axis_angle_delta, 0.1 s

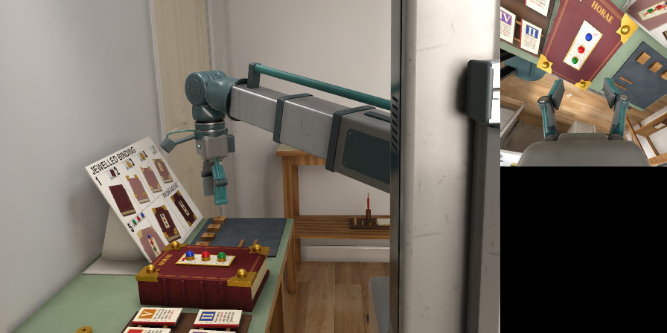R 459 514 207, 0 0 -100, 87 48 0, 67. Camera -597 282 510, 97 14 -22, 13 -99 -5

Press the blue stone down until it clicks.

position: 0.4 -1.6 1.4; rotation: -0.98 -0.17 -0.07 0.1; gripper: 9.6
